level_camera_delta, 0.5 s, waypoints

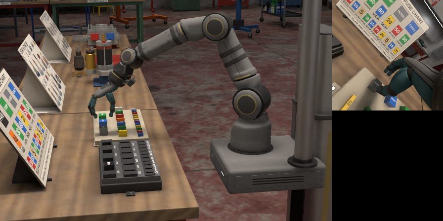R -223 552 1814, 0 100 -1, -99 0 -13, 39, tips 13 14 104, 20 65 105, 5 65 106. Base. Camera 628, 0 29 96, 100 1 0

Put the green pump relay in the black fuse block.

R480509636501500500499t500500500i500500500m500501500 B500500500
